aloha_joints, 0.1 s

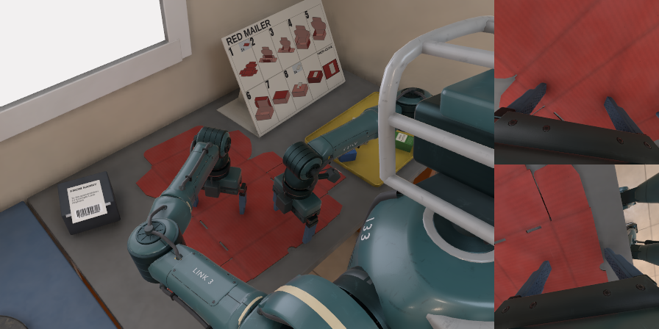R joints 77 27 -90 114 -106 90 0, 374 -57 31, 7 -1 -100, -100 6 -7, 100. L joints 77 13 -85 68 78 -87 5, 535 42 15, 1 -1 -100, -77 -64 0, 109. Torso joints 293. Base. Camera -74 416 836, 57 -44 -69, -61 -79 -1
[1.344, 0.223, -1.487, 1.192, 1.355, -1.512, 0.092, 0.99, 1.347, 0.474, -1.569, 1.991, -1.856, 1.570, 0.007, 0.91, 0.293, 0.000, 0.000, 0.000]

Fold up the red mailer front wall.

[1.314, 0.213, -1.516, 1.176, 1.330, -1.482, 0.082, 1.00, 1.321, 0.477, -1.588, 1.993, -1.889, 1.554, 0.038, 0.91, 0.291, 0.000, 0.000, 0.000]
